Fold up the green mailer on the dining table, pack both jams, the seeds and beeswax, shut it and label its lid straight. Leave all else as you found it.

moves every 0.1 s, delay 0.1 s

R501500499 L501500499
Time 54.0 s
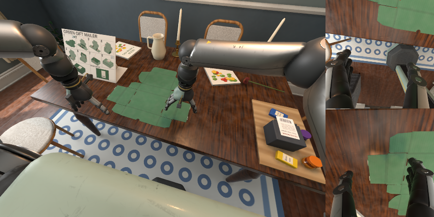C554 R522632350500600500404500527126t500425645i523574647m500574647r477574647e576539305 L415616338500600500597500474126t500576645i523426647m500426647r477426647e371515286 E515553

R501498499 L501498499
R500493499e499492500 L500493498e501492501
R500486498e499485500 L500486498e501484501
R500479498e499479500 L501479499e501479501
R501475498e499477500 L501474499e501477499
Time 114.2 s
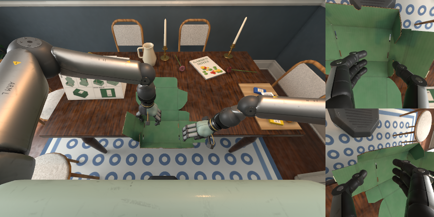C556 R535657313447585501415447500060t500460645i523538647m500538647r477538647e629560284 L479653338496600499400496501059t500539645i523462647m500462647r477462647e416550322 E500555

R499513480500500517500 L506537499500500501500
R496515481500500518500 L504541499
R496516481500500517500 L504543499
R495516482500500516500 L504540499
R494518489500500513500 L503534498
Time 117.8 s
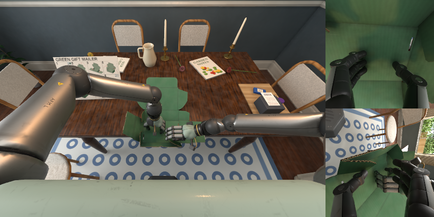C556 R512667319418558501442418501059t500462645i523538647m500538647r477538647e622578290 L484681339497600500400497502060t500539645i523462647m500461647r477462647e428570324 E500555

R543502505501499500500 Lm500495501
R539505507506496500500e511489488
R531506514510493500500e504491497
R528507520513491500500e500494502
R526507523514490500500
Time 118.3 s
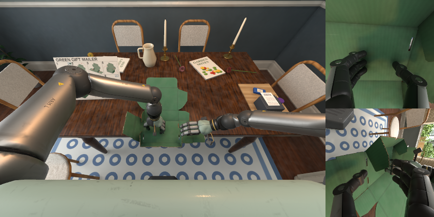C555 R533668326418557501443419487059t500461645i523538647m500538647r477538647e628572283 L484682339497600500400497502060t500539645i523462647m500462647r477462647e427570324 E500555

R523507527514490500500
R520507532514490500500
R517507538514490500500
R514508542513491499500
R506510546511493499500
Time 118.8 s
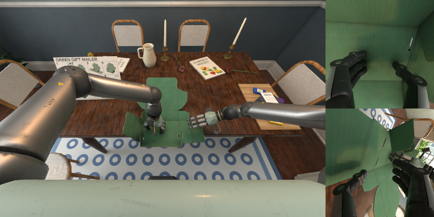C555 R545671344418557500449426456059t500461645i523538647m500538647r477538647e624572289 L484682339497600500400497502060t500539645i523462647m500462647r477462647e427570324 E500555

R496511542507496500500 Li500495501
R480510528 Lm500496501
R467506511501500499500
R468497490501502499500e500496503
R474489475501504500500
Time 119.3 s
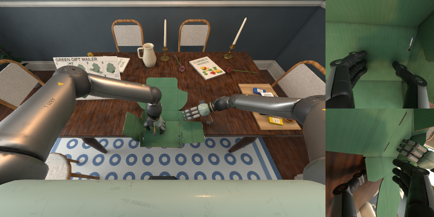C556 R536675358418557501452431446060t500461645i523538647m500538647r477538647e611578300 L484682338497600500400497502060t500539645i523462647m500462647r477462647e427570323 E500555

R477482468502506500500
R473480469502507500500t500500499 Li500495500
R463485482500509500500
R456494497498510501500
R456506512496512501500t500503500
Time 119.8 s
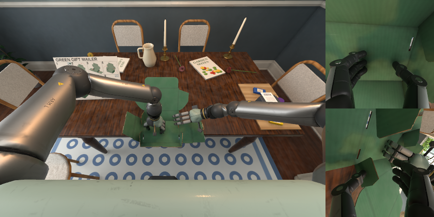C555 R520666346419557513444432452062t500458645i523538647m500538647r477538647e619574294 L484681339497600500400497501059t500539645i523461646m500462646r477462647e427570324 E500555

R464515521494512501500t500503500e474518518 Li500496501r500492501
R479512517496508501500 Li500497501
R494506507
Li500499501
R500502497 Li500499501
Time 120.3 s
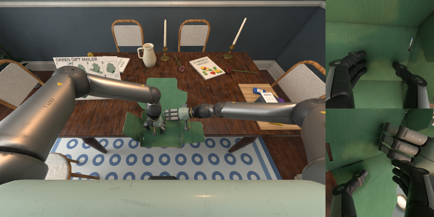C556 R508670353421557520440429465059t500461645i523535646m500538647r477538647e611581300 L484682339498600500400498501060t500539645i523460646m500461647r477462647e427570323 E500555

R513494486503495499500i500504501 Li500499501
R528488476505489499500 Li500500501
R540492482505487499500t500499500i500503501
R546500491503488500500i500501500
R546500491498492502500i500499500e515487488 Li500501501m500496501
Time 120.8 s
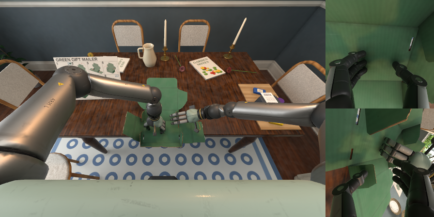C555 R520666346419557513445432452059t500461645i523539647m500538647r477538647e618576295 L484682339497600500400497501060t500539645i523460647m500462647r477462647e427570324 E500555

R545497485492497504500e517488484 Lm500496501
R543493480489500506500
R540492478489501507500
R524495485493500504500 Li500501501r500491501
R507499495
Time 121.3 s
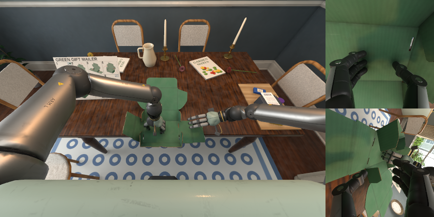C555 R543663337414550502453421461060t500461645i523538647m500538647r477538647e628570284 L484681339497600500400497501059t500539645i523461647m500463647r477463646e427570324 E500555

Lm500495501
Lm500494501
hold
Lr500491501
R500502499 Li500501501m500494501
hold
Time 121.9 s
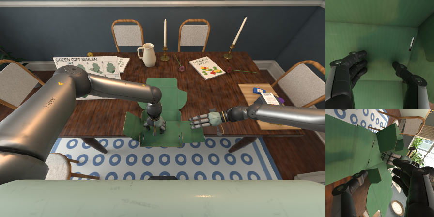C556 R544663336413550501453420462060t500461645i523538647m500538647r477538647e628570283 L484681339497600500400497501059t500539645i523461647m500463647r477462646e427570323 E500555

hold
Lm500493501
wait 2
R499500500495501501500t500496500i500503500m500503500r500503500 Li500502501
R500499500491502502500t500492500i500507500m500507500r500507500 Lr500490501
R500499500489503502500t500489500i500510500m500510500r500510500 Lm500492501
R500499500489503502500t500488500i500512500m500512500r500511500
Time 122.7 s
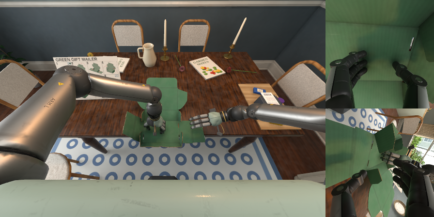C556 R544662336413549499454417468064t500459645i523540647m500540647r477541647e628570284 L484681339497600500400497501059t500539645i523461647m500463647r477462646e427570323 E500555

R499499500490503502500t500488500i500512500m500512500r500512500
R500499500490503502500t500487500i500512500m500512500r500512500
R500499499489502502500t500486500i500512500m500512500r500512500
R500499499489502502500i500512500m500512500r500512500
R500499500489503502500t500489501i500512500m500512500r500512500
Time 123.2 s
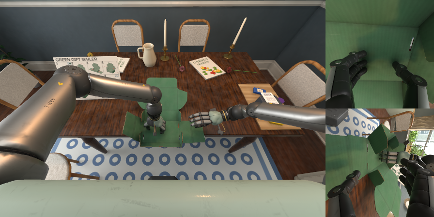C556 R544661336411544494456411488098t500442645i523558647m500558647r477558647e627572284 L484681339497600500400497501059t500539645i523461647m500463647r477462646e427570323 E500555

R499499500489503502500t500487500i500510500m500510500r500512500 Lm500491501
R499499500490503502500t500492501i500509500m500509500
R500500499490503502500t500494500r500505500 Li500503501
R500499499490502502500t500496500
R500499500489502502500t500497499
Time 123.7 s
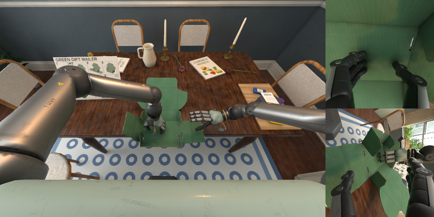C556 R544660335409539491460409509126t500427646i523574647m500574647r477574647e626574285 L484681339497600500400497501059t500539645i523461647m500463647r477462646e427570323 E500555

R500499500489503502500i500499500 Li500503500m500491501
R499499500490503502500
R500499500490503502500
R500499499489503502500
R499499499489502502500 Lr500490502
